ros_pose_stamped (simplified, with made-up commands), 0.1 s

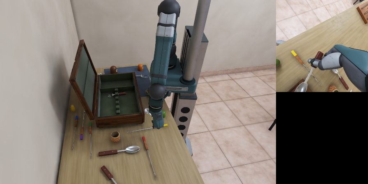R 128 404 113, 28 -48 -83, -35 75 -56, 0, tips 53 36 120, 19 44 119, 5 40 64. Base. Camera 163 1047 842, 6 -78 -63, -100 -7 0
pose: {position: {x: 0.1284, y: 0.4037, z: 0.1133}, orientation: {x: -0.215, y: 0.932, z: -0.280, w: 0.085}}
gripper: {position: 0.0000}
thumb: {thumb_x: 0.0526, thumb_y: 0.0359, thumb_z: 0.1201}
index: {index_x: 0.0195, index_y: 0.0439, index_z: 0.1190}
middle: {middle_x: 0.0054, middle_y: 0.0404, middle_z: 0.0636}
base: {forward: 0.0000, left: 0.0000, turn_left: 0.000}

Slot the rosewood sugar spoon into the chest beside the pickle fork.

pose: {position: {x: 0.1685, y: 0.3528, z: 0.1325}, orientation: {x: -0.316, y: 0.893, z: -0.303, w: 0.102}}
thumb: {thumb_x: 0.0487, thumb_y: 0.0408, thumb_z: 0.1200}
index: {index_x: 0.0198, index_y: 0.0406, index_z: 0.1165}
middle: {middle_x: 0.0054, middle_y: 0.0404, middle_z: 0.0634}
